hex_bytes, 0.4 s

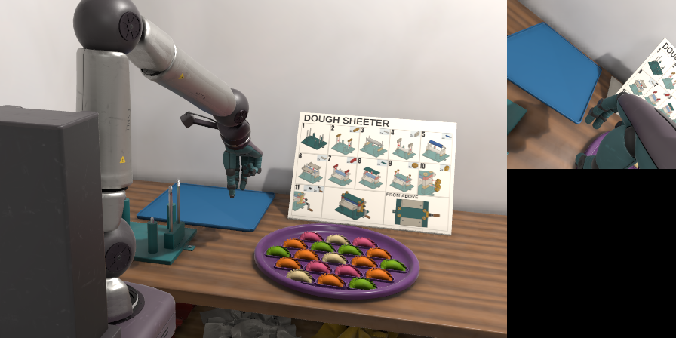R -28 404 1227, 0 100 0, 24 0 97, 44, tips 15 17 124, 24 76 126, 6 76 125, -10 40 66, -21 39 60. Base. Camera 547, 1 28 96, 100 -3 0

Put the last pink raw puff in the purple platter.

done
